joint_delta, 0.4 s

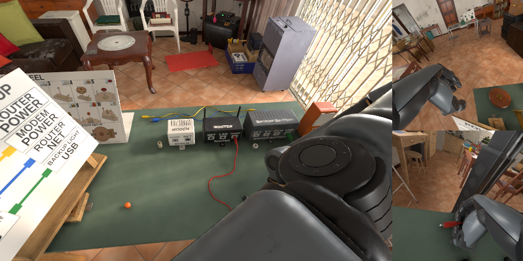R joints 53 112 -127 125 -75 48 55, 62 -350 -3, -20 -19 -96, -60 80 -3, 3, tips 19 29 106, 24 53 108, 6 43 75, -13 40 67. L joints 116 108 -78 103 -99 111 -84, 459 404 498, 26 -13 -96, -18 -98 9, 30, tips 17 -23 123, 26 -70 124, 6 -70 124, -15 -70 121. Torso joints 663. Base. Head -35 50. Camera 113 -42 613, 53 -37 -77, -57 -82 0

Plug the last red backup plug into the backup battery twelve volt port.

R497489497490506492495497t502524490i499482486m500500497r500500496 L501499501499500502500501t500500500i500500500m500501500r500500500 E501499
